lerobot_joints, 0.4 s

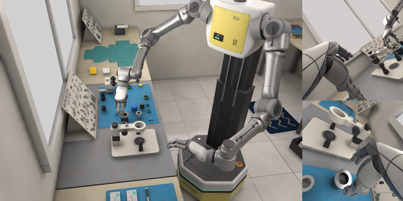R joints 18 53 -44 92 52 -35 0, 596 -357 857, 1 0 -100, 84 54 1, 74, tips 11 6 134, 25 96 135, 7 96 135, -11 43 71. L joints 25 23 -8 63 112 -62 -92, 672 156 928, 30 -68 -67, -27 61 -74, 104, tips 9 10 133, 25 -112 135, 6 -113 135, -11 -113 131. Torso joints 917. Base. Camera 1396 696 1891, -57 -57 -59, -71 70 1
{"right_j1.pos": 18.3, "right_j2.pos": 52.6, "right_j3.pos": -44.1, "right_j4.pos": 91.9, "right_j5.pos": 52.2, "right_j6.pos": -35.0, "right_j7.pos": 0.3, "right_grip.pos": 71, "right_thumb_x.pos": 11.3, "right_thumb_y.pos": 6.0, "right_thumb_z.pos": 134.0, "right_index_x.pos": 25.4, "right_index_y.pos": 95.7, "right_index_z.pos": 135.2, "right_middle_x.pos": 6.7, "right_middle_y.pos": 96.4, "right_middle_z.pos": 135.1, "right_ring_x.pos": -10.8, "right_ring_y.pos": 43.5, "right_ring_z.pos": 71.4, "left_j1.pos": 24.9, "left_j2.pos": 23.0, "left_j3.pos": -7.8, "left_j4.pos": 63.4, "left_j5.pos": 112.1, "left_j6.pos": -62.4, "left_j7.pos": -91.9, "left_grip.pos": 100, "left_thumb_x.pos": 8.8, "left_thumb_y.pos": 10.0, "left_thumb_z.pos": 133.1, "left_index_x.pos": 24.9, "left_index_y.pos": -112.4, "left_index_z.pos": 134.9, "left_middle_x.pos": 6.5, "left_middle_y.pos": -112.6, "left_middle_z.pos": 135.3, "left_ring_x.pos": -11.4, "left_ring_y.pos": -113.3, "left_ring_z.pos": 131.3, "t1.pos": 917.3, "forward.pos": 0.0, "left.pos": 0.0, "turn_left.pos": 0.0}

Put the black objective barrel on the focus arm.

{"right_j1.pos": 18.2, "right_j2.pos": 52.0, "right_j3.pos": -45.5, "right_j4.pos": 89.1, "right_j5.pos": 54.5, "right_j6.pos": -32.4, "right_j7.pos": -3.3, "right_grip.pos": 71, "right_thumb_x.pos": 10.8, "right_thumb_y.pos": 6.2, "right_thumb_z.pos": 133.9, "right_index_x.pos": 25.4, "right_index_y.pos": 95.8, "right_index_z.pos": 135.2, "right_middle_x.pos": 6.6, "right_middle_y.pos": 96.3, "right_middle_z.pos": 135.3, "right_ring_x.pos": -11.0, "right_ring_y.pos": 43.5, "right_ring_z.pos": 71.2, "left_j1.pos": 24.9, "left_j2.pos": 23.0, "left_j3.pos": -7.8, "left_j4.pos": 63.4, "left_j5.pos": 112.1, "left_j6.pos": -62.4, "left_j7.pos": -91.9, "left_grip.pos": 100, "left_thumb_x.pos": 8.8, "left_thumb_y.pos": 9.9, "left_thumb_z.pos": 133.1, "left_index_x.pos": 24.9, "left_index_y.pos": -112.5, "left_index_z.pos": 134.8, "left_middle_x.pos": 6.5, "left_middle_y.pos": -112.5, "left_middle_z.pos": 135.3, "left_ring_x.pos": -11.4, "left_ring_y.pos": -113.3, "left_ring_z.pos": 131.3, "t1.pos": 917.3, "forward.pos": 0.0, "left.pos": -0.1, "turn_left.pos": 0.0}
